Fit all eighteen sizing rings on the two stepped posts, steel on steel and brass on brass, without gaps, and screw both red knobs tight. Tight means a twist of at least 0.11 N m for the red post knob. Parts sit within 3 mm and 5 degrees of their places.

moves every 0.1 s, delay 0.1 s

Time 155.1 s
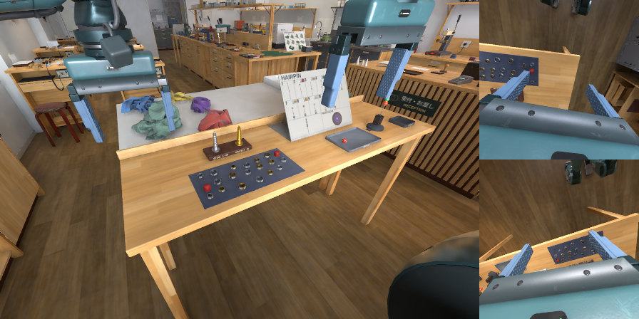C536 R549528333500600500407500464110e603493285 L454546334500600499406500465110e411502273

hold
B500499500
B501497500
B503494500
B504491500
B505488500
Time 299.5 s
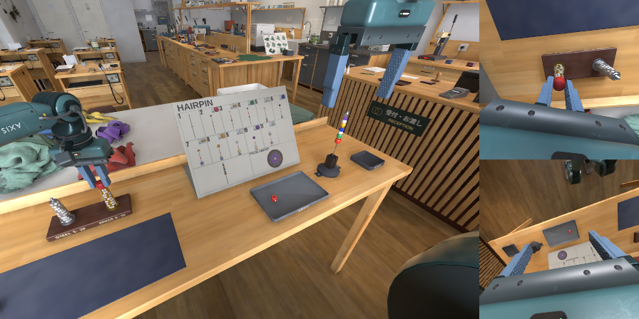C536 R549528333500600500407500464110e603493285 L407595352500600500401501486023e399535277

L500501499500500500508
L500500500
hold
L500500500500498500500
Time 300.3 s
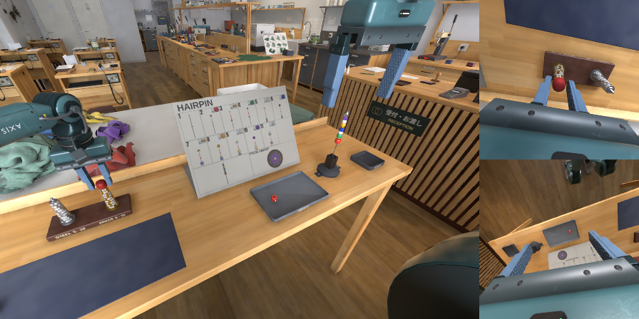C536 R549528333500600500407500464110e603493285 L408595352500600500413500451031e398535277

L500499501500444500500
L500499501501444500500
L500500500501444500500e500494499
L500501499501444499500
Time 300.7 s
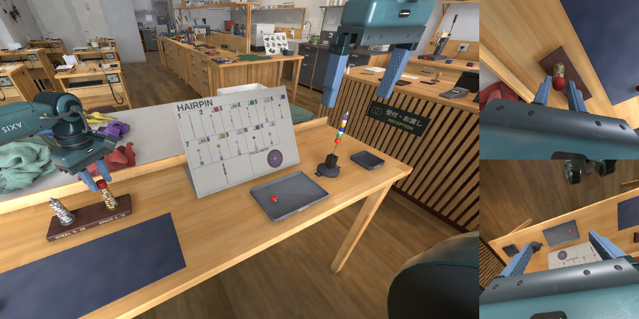C536 R549528333500600500407500464110e603493285 L408595352500600500475500403031e399534278

L500500500500444499500
L500500500500444500500
L500500500500444500500
L500500500501444500500
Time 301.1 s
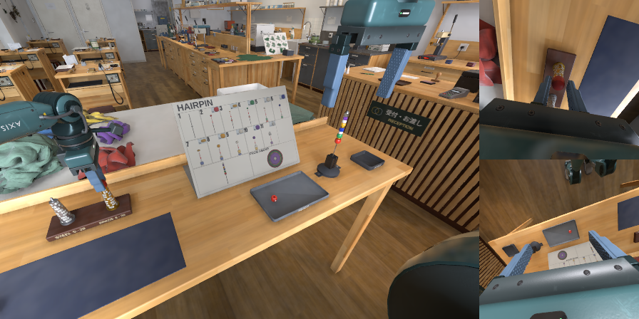C536 R549528333500600500407500464110e603493285 L408595352500600500553500415031e399532277

L500500500501444500500
L500500500500444500500
L500500500500444499500
L500500500501444500500e501494499
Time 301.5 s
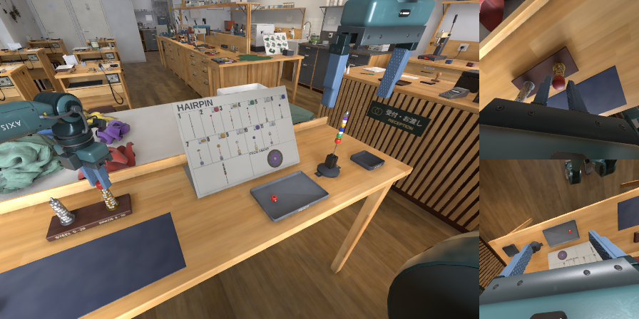C536 R549528333500600500407500464110e603493285 L408595352500600500598500479031e399531278

L499500500501444500500
L500499500500443500500
L500500500500444499500
L500500500500444500500
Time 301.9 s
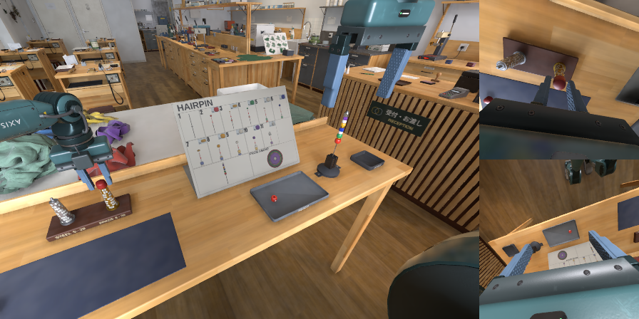C536 R549528333500600500407500464110e603493285 L408595352500600500582500557031e400530278

L500500500501444500500
L500500500501444500500e503493501
L500500500500444500500
L500499500500443499500
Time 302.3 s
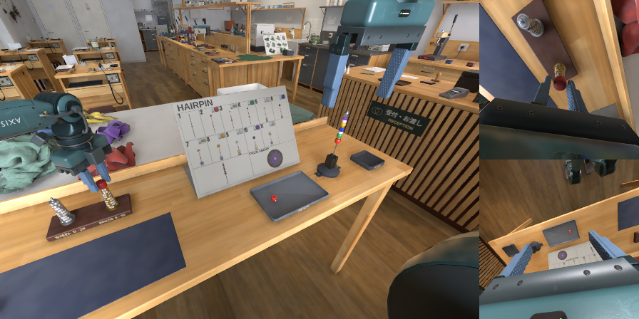C536 R549528333500600500407500464110e603493285 L407595352499600500516500599031e401528278

L500500500500443499500
L499500500501444500500
L500500500500444500500
L501500500500445500500
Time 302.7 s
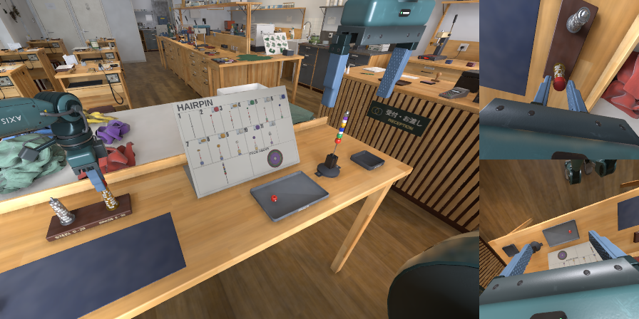C536 R549528333500600500407500464110e603493285 L407595352500600500440500580031e402526278

L500500500500462500500
L500500500500484500500
hold
hold
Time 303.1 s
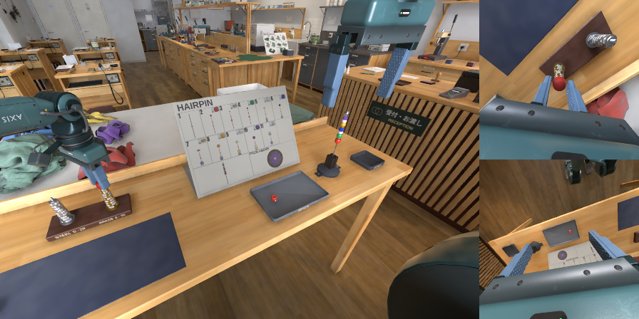C536 R549528333500600500407500464110e602493285 L407595352500600499411500546031e403525279

L501500500500500500482
hold
hold
hold
L501500499500502500500
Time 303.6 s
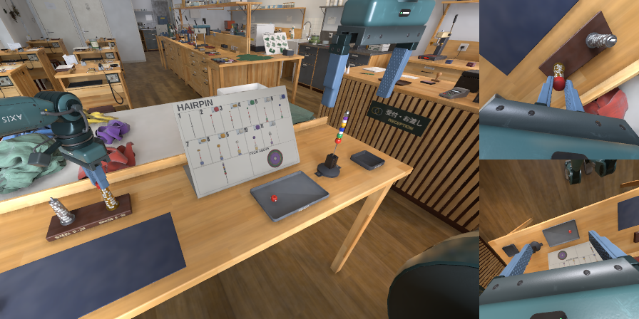C536 R549528333500600500407500464110e603493285 L407595352500600499411500546023e403525278

L501500499500519500500
L501500499500540500500
L501500499499553500500
L501500499499557500500
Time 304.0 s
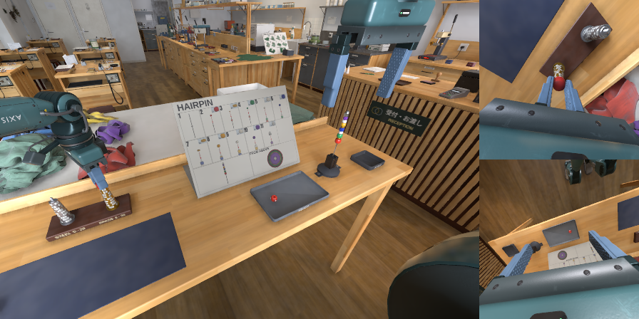C536 R549528333500600500407500464110e603493285 L407595352500600500426500567022e402526278

L501500499499557500500
L501500499499557500500
L501500499499558500500e499501499
L501500498499557500500
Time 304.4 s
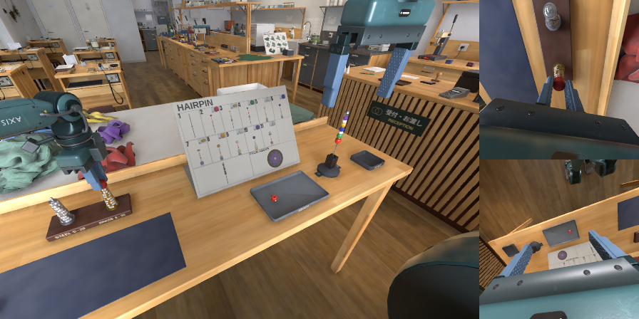C536 R549528333500600500407500464110e603493285 L407595352500600500498500600022e401528278

L501500498499557500500
L501500498499557501500
L501500498499557501500
L501500498499558501500
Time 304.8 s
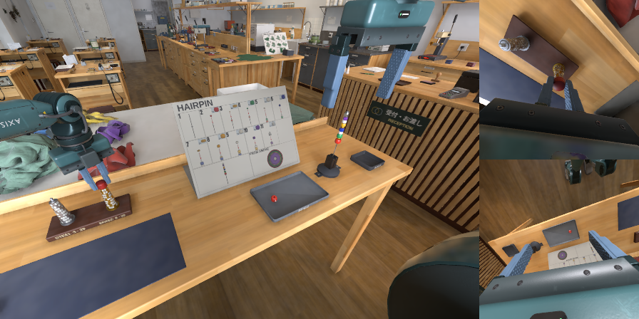C536 R549529333500600500407500464110e603493285 L407595353500600501571500571022e400529277

L501500498498557500500
L501500497498557501500
L501500497499557501500
L500500497499557501500
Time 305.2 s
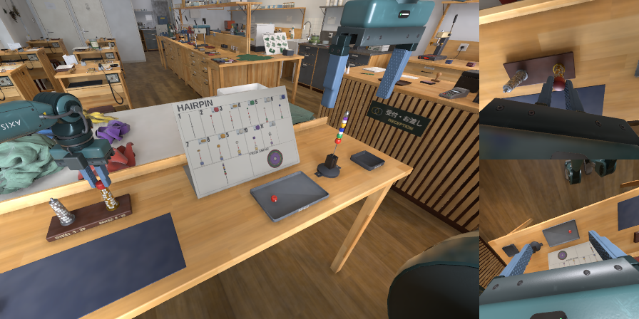C536 R549529333500600500407500464110e603493285 L408595353500600501600500497022e400531277

L500500498499557501500
L500500498499557501500
L500500498499558501500
L500500498499557501500e500501500
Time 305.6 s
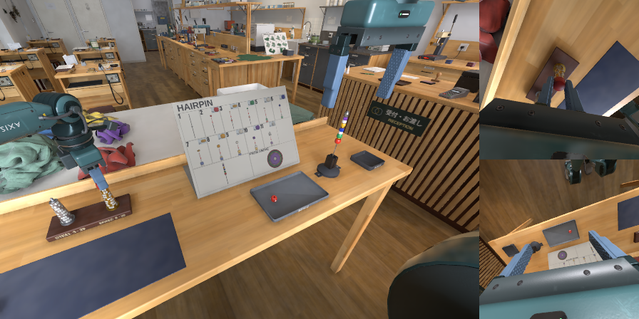C536 R549529333500600500407500464110e603493285 L408595353500600501567501425022e399533277

L500500498499557501500
L500500498499557501500
L500500498499557501500
L500500498499557500500
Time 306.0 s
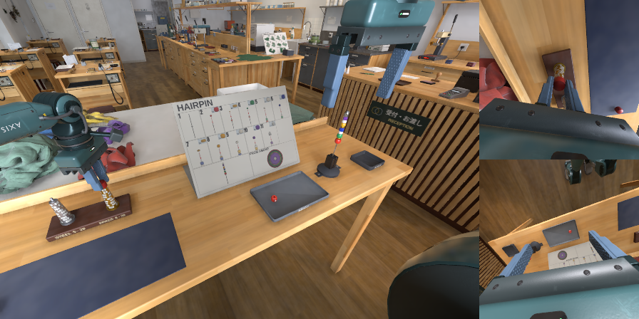C536 R549529333500600500407500464110e603493285 L408595352500600501492501400022e399533277

L500500498499558500500
L500500499499558501500
L500500499499557501500
L500500499499556501500
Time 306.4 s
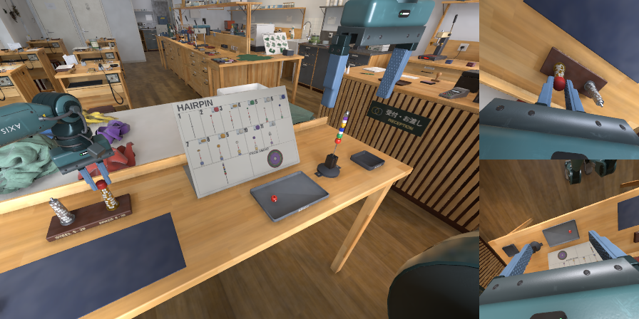C536 R549528333500600500407500464110e603493285 L408595352501600501422501437022e398535277

L500500499499539500500
L500500499499517500500
hold
hold
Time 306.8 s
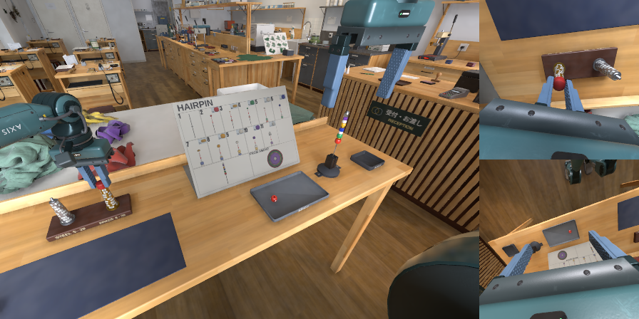C536 R549528333500600500407500464110e603493285 L408595352501600500401501487022e398536277

L500500499500500501510
L500500499500500501508
hold
L500500500
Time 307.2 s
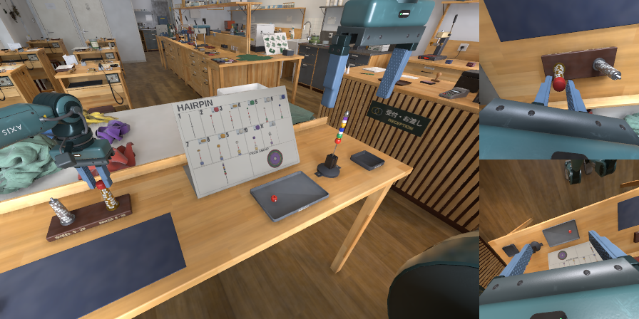C536 R549528333500600500407500464110e603493285 L408595352500600500401500488030e398536277

L500500500500498500500
L500500500500482500500e502495502
L500500500500460499500
L500499501500447499500
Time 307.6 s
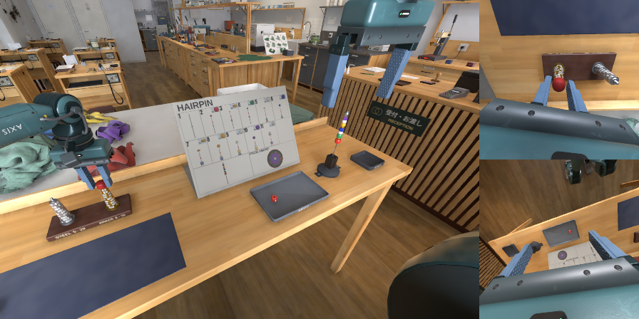C536 R549528333500600500407500464110e603493285 L408595352500600500404500471030e398535277

L500500500500444500500
L500500500500444500500
L500500500501444500500
L500500500501443500500
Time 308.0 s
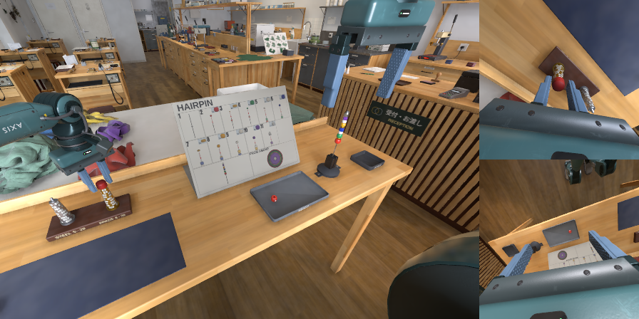C536 R549528333500600500407500464110e603493285 L408595352500600500454500411030e399534278

L500500500501443500500
L500500500500444500500
L500500500500444499500
L500500500501444499500e500494499
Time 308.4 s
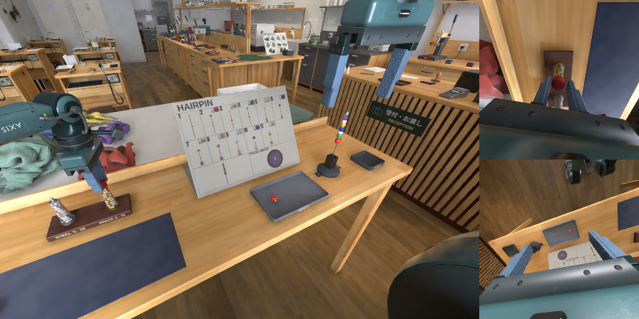C536 R549528333500600500407500464110e603493285 L408595352500600500534500406030e399533277

L500500500501444500500
L500499500500443500500
L500500500500444500500
L500500500500444500500
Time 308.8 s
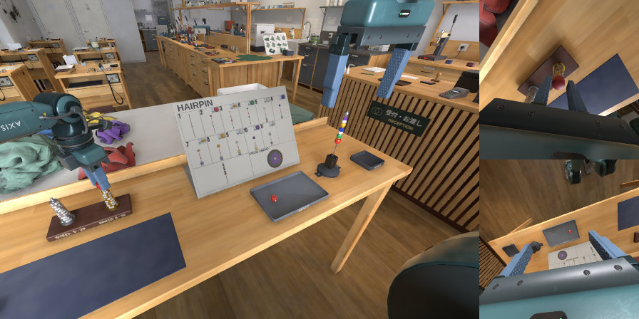C536 R549528333500600500407500464110e602493285 L407595352500600500592500460030e399531277

L500500500501444500500
L500500500501443500500
L499500500501444500500
L500500500500444499500
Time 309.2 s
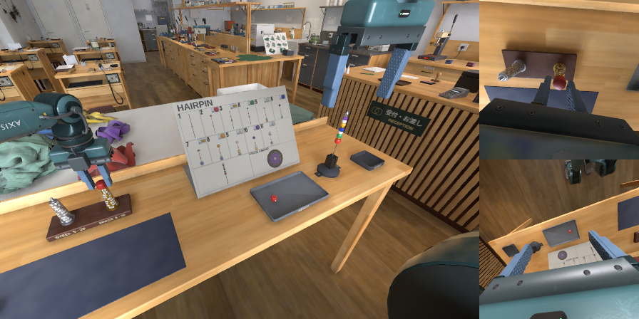C536 R549528333500600500407500464110e603493285 L407595352499600500592500539030e400530277

L501500500500444499500e504494502
L500500500500444500500
L500499500500444500500
L500500500500444500500
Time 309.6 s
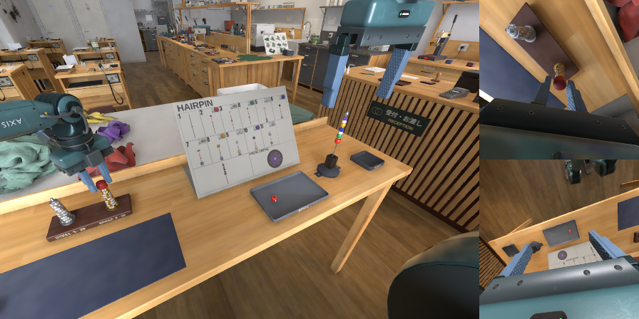C536 R549529333500600500407500464110e603493285 L407595352500600500536500593030e401529278

L500500500501444500500
L500500500501443500500
L500500500500444500500
L500500500500444499500
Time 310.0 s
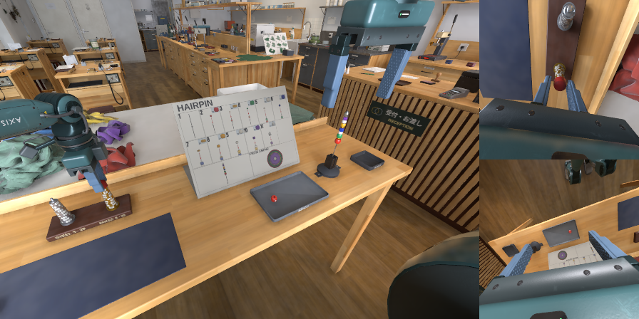C536 R549529333500600500407500464110e603493285 L407595352500600500457500590030e401527278

L500500500500445499500
L500499500500462500500
L500500500500483500500
L500500500
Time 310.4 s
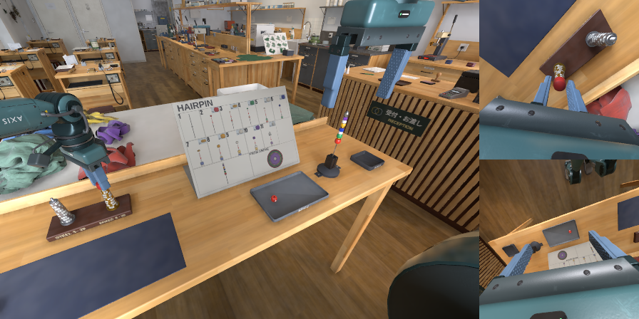C536 R549529333500600500407500464110e603493285 L408595352500600499412500547030e402526278

hold
L500500500500500500482
hold
hold
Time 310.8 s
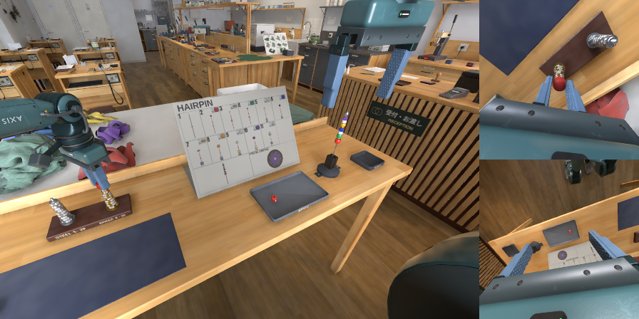C536 R549529333500600500407500464110e603493285 L407595352500600500411500546023e402526278

hold
L501500500500502500500
L501500500500518500500
L501500500500538500500
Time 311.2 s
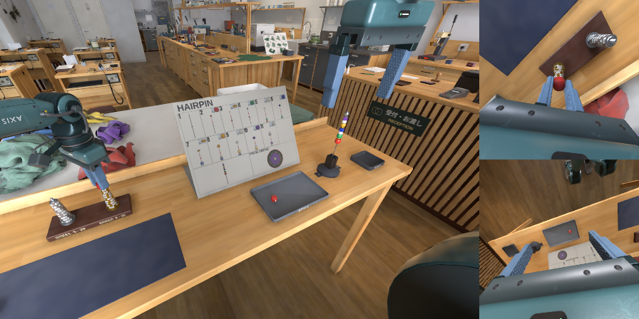C536 R549529333500600500407500464110e603493285 L407595352500600500413500548022e402526278

L501500500500551500500
L501500499500554500500
L501500499499555500500e500501500
L502500499499555501500
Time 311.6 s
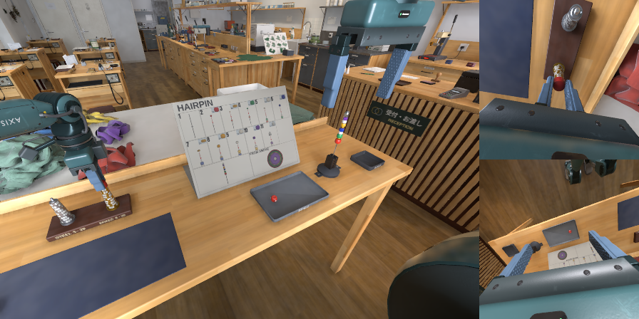C536 R549529333500600500407500464110e603493285 L407595352500600500465500594022e401528278

L502500499499555501500
L502500499499554500500
L502500498499555500500
L502500498499555500500
